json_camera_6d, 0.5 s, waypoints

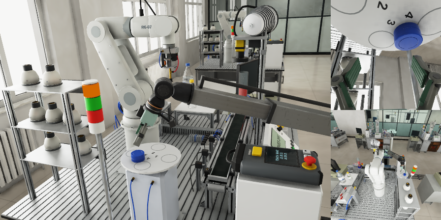R -109 112 1052, -45 84 29, 1 33 -94, 87. Base. Camera 839, -6 -94 -33
{"arm": {"position": [-0.109, 0.112, 1.052], "rotation": [0.893, 0.423, 0.153, 0.006, 0.329, -0.944], "gripper": 0.087}, "base": [0.000, 0.000, 0.000]}

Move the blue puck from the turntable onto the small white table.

{"arm": {"position": [-0.091, 0.118, 1.032], "rotation": [0.893, 0.423, 0.153, 0.006, 0.330, -0.944], "gripper": 0.087}, "base": [0.000, 0.001, 0.000]}
